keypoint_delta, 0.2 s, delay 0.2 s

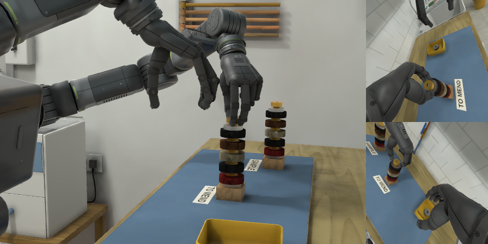R -5 113 827, 0 100 0, 99 0 14, 67, tips 15 5 124, 21 87 125, 4 88 125, -12 88 122, -27 90 109. L 110 175 1027, 0 100 1, -25 -1 97, 27, tips 15 -25 124, 24 -68 125, 6 -68 125, -10 -43 56, -22 -42 51. Camera 1233, 0 18 98, 100 -1 0

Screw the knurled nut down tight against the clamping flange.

R500500500504500501495500500t500500500i500501500m500500500r500500500l500500500 L499500500463500477537499518t501504500i500497500m500495500r500502507l501503505
